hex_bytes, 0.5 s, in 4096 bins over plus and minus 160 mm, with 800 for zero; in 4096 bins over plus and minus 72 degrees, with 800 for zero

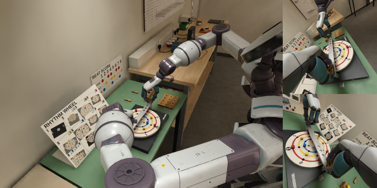R 36 786 1001, 1 100 0, -98 1 -18, 17, tips 21 40 153, 34 78 155, 9 77 154. L -104 786 732, -1 100 0, -20 0 -98, 17, tips 23 -39 153, 33 -76 154, 9 -77 154. Base. Camera 923, -2 60 80, 100 4 0

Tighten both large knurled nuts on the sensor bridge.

8198037EF809804CA2FC28097FC7FE8008008008008008007FA800806808805C93FBA7F6810801800800800800800800800800800
